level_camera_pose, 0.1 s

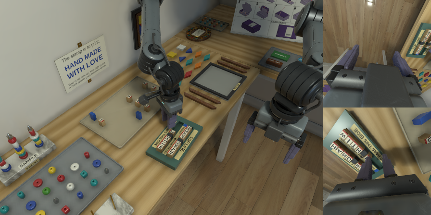R 22 659 581, 0 100 0, -48 0 88, 30. L 265 509 361, 0 100 0, -80 0 60, 94. Base. Camera 725, 0 71 70, 100 1 0
R506665395500600500452500588030 L566627340500600500420500560094 B500500500

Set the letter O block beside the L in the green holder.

R501664400500600500497500600030
